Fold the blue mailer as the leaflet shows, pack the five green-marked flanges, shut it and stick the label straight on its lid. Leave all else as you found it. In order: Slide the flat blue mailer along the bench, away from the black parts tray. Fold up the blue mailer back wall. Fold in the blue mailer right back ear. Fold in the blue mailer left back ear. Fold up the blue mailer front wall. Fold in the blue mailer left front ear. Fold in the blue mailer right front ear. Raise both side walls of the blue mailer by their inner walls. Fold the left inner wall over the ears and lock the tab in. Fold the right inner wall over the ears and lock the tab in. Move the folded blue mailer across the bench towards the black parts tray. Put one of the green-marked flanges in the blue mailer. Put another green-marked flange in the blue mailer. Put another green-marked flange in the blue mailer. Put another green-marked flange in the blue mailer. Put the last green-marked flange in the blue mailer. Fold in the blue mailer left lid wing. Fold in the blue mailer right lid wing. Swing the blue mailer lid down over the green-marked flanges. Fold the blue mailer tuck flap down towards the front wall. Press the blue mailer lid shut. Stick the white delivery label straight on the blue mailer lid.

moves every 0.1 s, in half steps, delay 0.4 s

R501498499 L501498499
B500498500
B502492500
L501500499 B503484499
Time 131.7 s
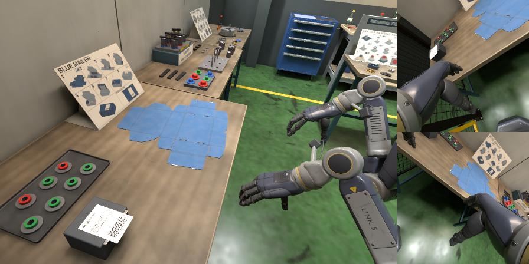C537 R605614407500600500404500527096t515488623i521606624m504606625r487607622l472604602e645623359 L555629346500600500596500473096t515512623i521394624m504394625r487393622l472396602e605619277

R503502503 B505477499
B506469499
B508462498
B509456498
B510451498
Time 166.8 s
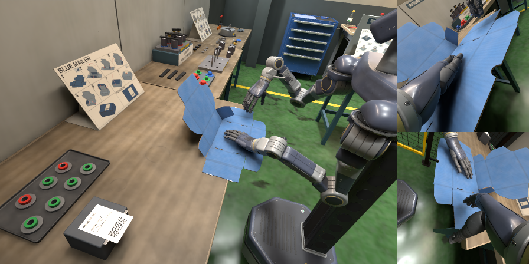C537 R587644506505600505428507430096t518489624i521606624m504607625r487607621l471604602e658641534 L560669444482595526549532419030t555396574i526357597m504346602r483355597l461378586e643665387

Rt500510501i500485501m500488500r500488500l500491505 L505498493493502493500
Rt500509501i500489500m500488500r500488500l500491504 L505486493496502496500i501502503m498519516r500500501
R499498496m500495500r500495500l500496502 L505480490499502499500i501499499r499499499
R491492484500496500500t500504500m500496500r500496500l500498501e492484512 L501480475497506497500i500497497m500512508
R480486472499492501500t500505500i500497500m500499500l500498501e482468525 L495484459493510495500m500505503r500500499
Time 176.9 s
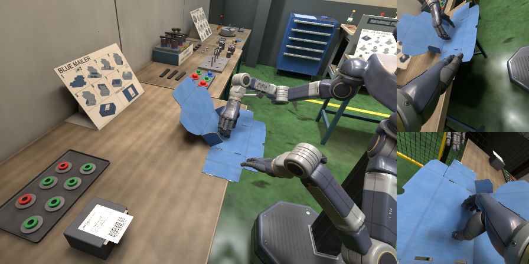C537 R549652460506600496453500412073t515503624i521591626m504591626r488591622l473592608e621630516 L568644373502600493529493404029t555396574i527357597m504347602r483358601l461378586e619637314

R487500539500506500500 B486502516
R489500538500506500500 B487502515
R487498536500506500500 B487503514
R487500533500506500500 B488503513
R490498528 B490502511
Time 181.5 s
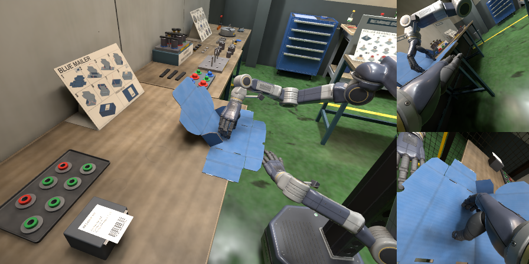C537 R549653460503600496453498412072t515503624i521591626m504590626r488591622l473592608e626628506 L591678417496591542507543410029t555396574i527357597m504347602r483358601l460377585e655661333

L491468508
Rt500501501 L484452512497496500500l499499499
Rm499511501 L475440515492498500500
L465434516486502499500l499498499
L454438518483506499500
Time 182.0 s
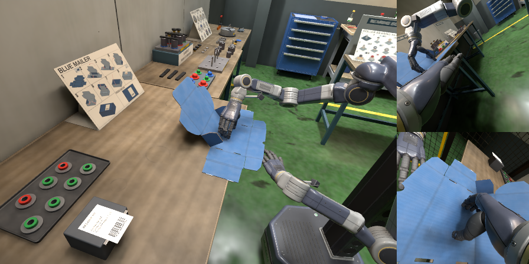C537 R549653460503600496453498412072t515503624i521591626m504590626r488591622l473592608e626628506 L591677417496591542508542410029t555396574i527357597m504347602r483358601l460378585e654661333

Rm499512501 L442448523482508501500
L434462526484508501500l496494493
Rt501500500m499512501 L428482525489508500500l495495493
L433504521494506500500l495497495
Rm499512501 L444520519l495502501
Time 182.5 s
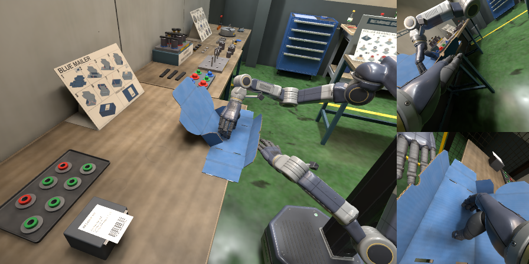C537 R549653460503600496453498412072t515503625i521591626m504590625r488591622l473592608e626627506 L584662420498594533507533406029t555396574i527357597m504347602r483358601l463381590e634651329

L457528512499500499500l494498496e481486518
Rt501499499 L470530506r499497496l494498496
L476534503r496497495l493498496
L479534503r496498496l493502501
Rt502498500 L484524504r495498497l492501499
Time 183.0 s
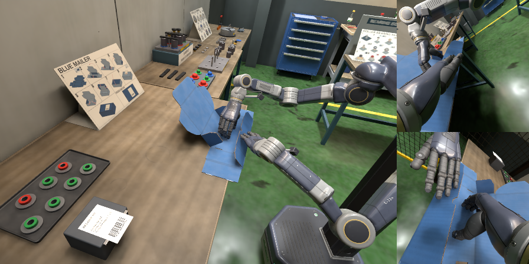C537 R549653460504600496453499412072t515504625i521591626m504590625r488591622l473592608e626627506 L569658426499597525500525403029t555396574i526357597m504347602r483358601l463378587e616639335

Rm501512502 L494510500r494499497l491503501
Rt503498501 L510494493r493499497l490502499
L526480481488494492500r493499496l490502499
L538472470488496492500r493499496l490503500
L548470461488496492500r499499498l493501497e510492464
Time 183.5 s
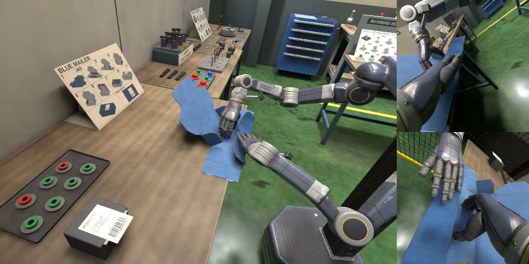C537 R550654460503600496453498412072t514504624i521591626m503591625r488591622l473592608e626628506 L566661427497596529497529404029t555396574i527357597m504347602r488355598l466375583e616639337

Rt501497500 L547476451487498495500r502500501l495500497
L535486443487500498500r503501503l496501498
L519494439487502498500r502501502l501500500
Rm499513501 L504502431486502497500
L493508428486502497500l504500502
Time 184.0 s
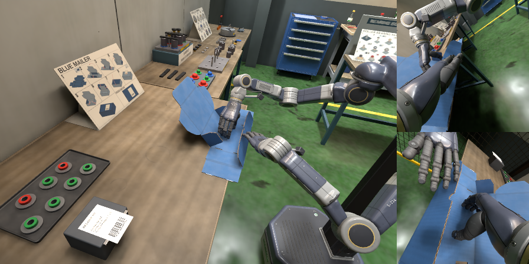C537 R549653460503600496453498412072t516504624i521591626m505590625r488591622l473592608e626627506 L576654420499598521500521402029t555396574i527357597m504347602r480354595l453377582e619639328

Rt500497500m498513501 L489510429487502498500l500502503e511486468
L490510439489502497500l501503505
Rt500496500m498514501 L492510453490502495500l501504506
L493510471492500497500l502504507
Rt501496500 Ll502505508
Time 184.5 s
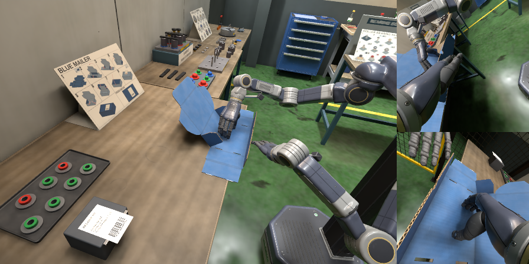C537 R549653460503600496453498412072t515504624i521591626m504590625r488591622l473592608e626627506 L579652403499599512498512401029t555396574i527357597m504347602r483355598l455374578e623638322

Rm499514501 Ll502506508
Ll502506508
Ll501507509
Ll500507509
Rm500515501 Ll499508510
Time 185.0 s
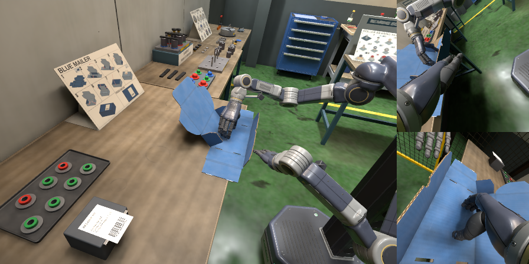C537 R549653460503600496453498412072t515504625i521591626m504590625r488591622l473592608e626627506 L578653393498600507496507400029t555396574i527357597m504347602r483355598l458373579e625636317

Rt501495500 Ll498508509
hold
Ll497507508
Ll497508508
L496512496
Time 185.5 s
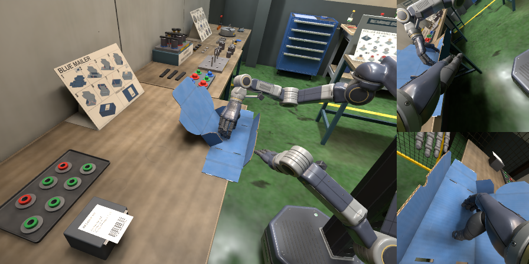C537 R549653460503600496453498412072t515504625i521591626m504590625r488591622l473592608e626627506 L578652393498600507496507400029t555396574i527357597m504347602r483355598l462374582e625636317

Rt502495499 L494518484493498495500l496508508
L487526474490498495500l496510509
L476528468489496494500l498505505
Rt501495499 L464518470492498497500l501496497
R504536502 L445506491493500498500l502494495
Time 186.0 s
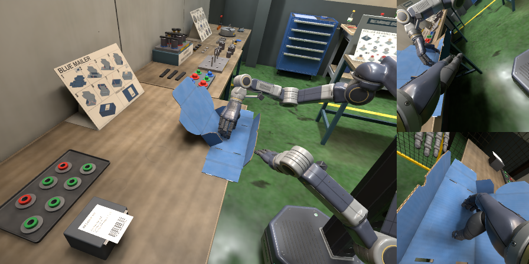C537 R549653460503600496453498412073t515504625i521591626m504591625r488591622l473592608e626627506 L578653392498600507495507400029t555396574i527357597m504347602r483355598l462375583e625636317

Rt501495500 L429494511l502498498
L420486525499502501500l501499498e439452534
L419484536500508500500e436446546
Rt501495500m499513502 L425484545503516500500
L436488554506522500500m499500500
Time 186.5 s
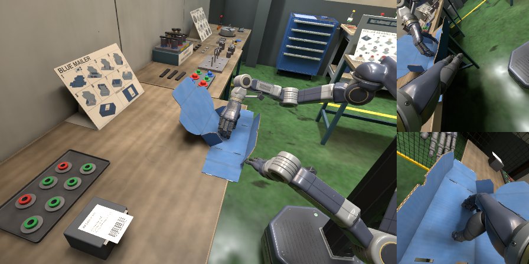C537 R549654460503600496453498412073t515503624i521591626m504592625r488591622l473592608e626628506 L566656387500600500497500400029t555396574i527357597m504347602r483355598l461379588e619631319

L452498560508524500500m499499499
L474506557511524498500
L494514541511518498500
Rt500495500m499512501 L510518526511514498500m500499499
L521520514511510498500
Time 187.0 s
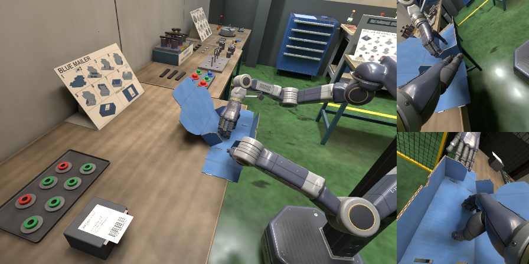C537 R549653460503600496453498412074t515502624i521591626m504591625r488591622l473592608e626628506 L549653398501600503483503402029t555396574i527357597m505348604r483355598l461380589e605620332

L522520507509506498500
L518516502506504497500i501500500
L514512501504504499500
Rm499511501 L508508500
L504504502500502500500i502501501
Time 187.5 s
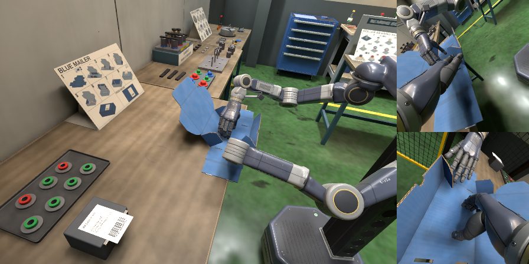C537 R549653460503600496453498412074t515503625i521591626m504592626r488591622l473592608e626628506 L550656407504599514469515406029t555396574i526356596m504347602r483355598l461380589e602619342

hold
Rm500511501 L497500500
L492496494496498501500i502501501
L485488487491494502500
Rm500510501 L475478476484488504500
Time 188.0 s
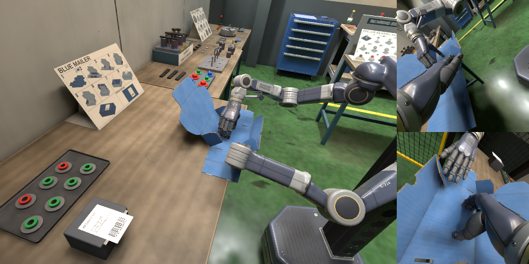C537 R549653460503600496453498412074t515503625i521591626m504592626r488591622l473592608e626628506 L553658407506598517467517407030t555396574i526356596m504347602r483355598l461380589e604623341

R504534502 L469472466483486505500i501501501
R504528502 L469470458483484505500i500501501e492466480
R506512503t499496499 L471470451487484504500i499500500e495466474
R507486505 L475468441491486502500
R510454505t500501500m499507501 L484470438496490501500i499499499
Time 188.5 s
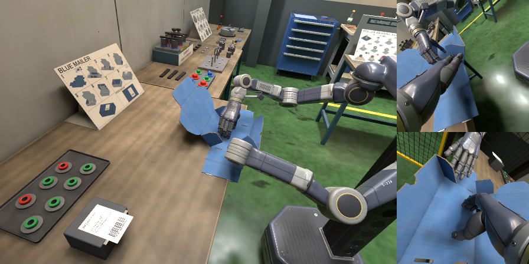C537 R549653460503600496453498412074t515503625i521591626m504592625r488591622l473592608e626628506 L548654401502600507474508404029t555396574i528357597m504347602r483355598l461380589e602618339

R514418506t500503500m500497499 L492476450499492501500
R519408509t500504501m500491499e488456517 L500486467
R518428511t500503500m500492499e492462515 L502494485500498500500
R511456509m500495500
R506480503m500498500
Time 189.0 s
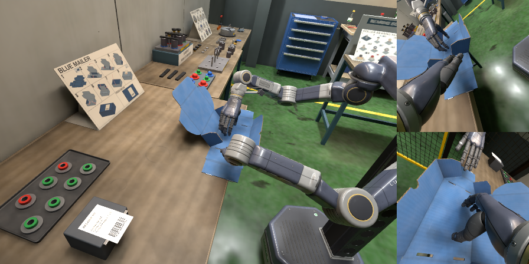C537 R550647461506600496453500412081t515500624i521591626m504601626r488591622l473592608e626625506 L542647388500600500484500401029t555396574i527357597m504347602r483355598l461380588e602613333

hold
L503500500
R501500499500502500500
hold
hold
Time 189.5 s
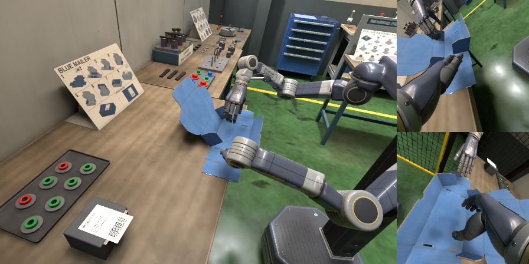C537 R553633463506600497453500412073t515503624i521591626m504591626r488591622l473592608e624618510 L542646385500600500486500401029t555396574i527357597m504347602r483355598l461380588e603612331

hold
hold
R503498497 L506500500
L507500499
hold
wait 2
